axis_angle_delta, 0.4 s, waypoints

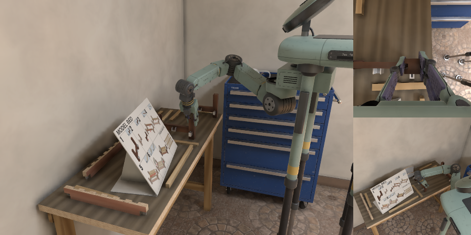R 649 72 106, 10 -47 -88, -98 -22 0, 29. Base. Camera -53 1269 660, 52 -77 -36, -83 -55 -2

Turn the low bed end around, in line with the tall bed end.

position: -2.6 -3.9 7.6; rotation: 0.00 0.00 1.00 25.6; gripper: 0.0
